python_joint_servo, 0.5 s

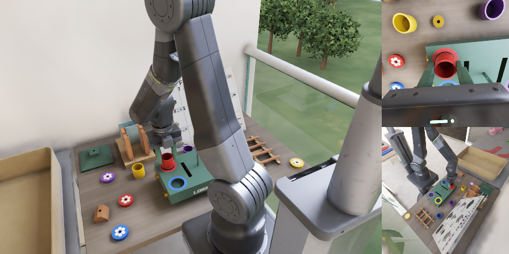R joints -24 27 114 0 39 24, 397 79 119, 0 0 -100, -1 -100 0, 43. Torso joints 470. Base. Camera -294 258 738, 76 -31 -57, -41 -91 -6
arm.servo_j([-0.416, 0.480, 1.986, 0.009, 0.676, 0.417])
arm.gripper.move(0.043)
torso.move(0.470)
base.move(0.000, 0.000, 0.000)

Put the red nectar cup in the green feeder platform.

arm.servo_j([-0.417, 0.532, 2.000, 0.010, 0.609, 0.417])
arm.gripper.move(0.033)
